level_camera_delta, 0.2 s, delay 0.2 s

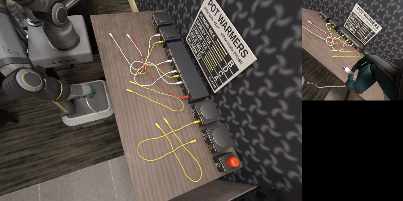R -165 541 242, -3 99 10, 96 0 29, 1, tips 15 29 90, 16 47 92, 6 38 52. Base. Camera 1591, 14 90 41, 99 -16 0

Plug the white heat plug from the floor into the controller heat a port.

R503440503503510487499t501515493i504483487m500500500 B500500500
